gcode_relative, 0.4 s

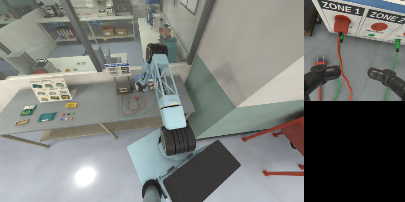R 824 -170 960, 42 -21 -88, -29 -95 9, 48, tips 0 -36 158, 30 125 157, 0 35 160, -30 124 157. Camera 3 167 1971, 50 -28 -82, -49 -87 0

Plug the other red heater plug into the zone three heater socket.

G91 G1 X6.3 Y82.3 Z-16.5 A-1.0 B0.4 C3.8 S48.2
